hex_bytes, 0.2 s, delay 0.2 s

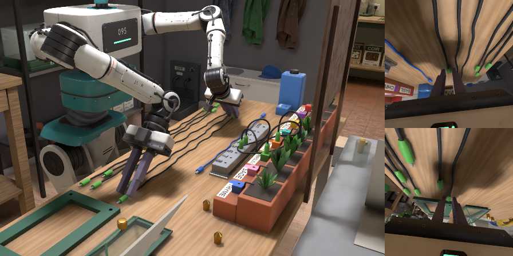R -154 527 848, -35 71 -61, 87 0 -50, 20. L 173 528 1426, 35 71 61, -87 -1 50, 20. Base. Camera 1412, 1 38 92, 100 -2 0

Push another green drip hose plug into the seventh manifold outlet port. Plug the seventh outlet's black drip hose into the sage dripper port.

7FE7FF811800800800D7C7FA80980C800800800D71800800800
